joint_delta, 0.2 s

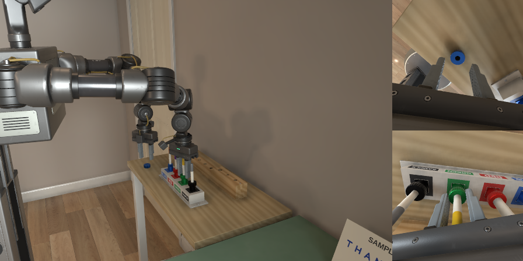R joints 88 5 -110 75 -69 3 129, 556 -67 78, 0 0 -100, -53 85 0, 29. L joints 88 31 -117 112 -64 -12 37, 442 226 54, 0 0 -100, 74 -67 0, 45. Torso joints 784. Base. Camera 326 -1184 582, 23 93 -28, 97 -25 -2

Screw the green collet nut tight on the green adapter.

R499500500498501500500496 L500500500500500500499500 B500500500
